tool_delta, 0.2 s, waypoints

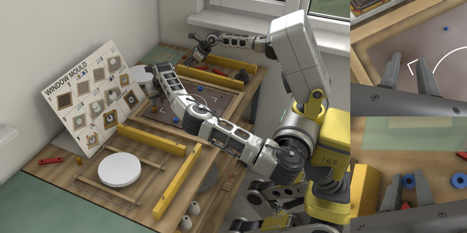R 36 975 1568, -63 76 14, 21 0 98, 20. L -89 929 1205, -15 94 31, 90 0 43, 26. Base. Camera 1773, -1 64 77, 100 2 0

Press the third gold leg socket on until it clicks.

R519500477501499499480 L503500491497497499499 B500500500
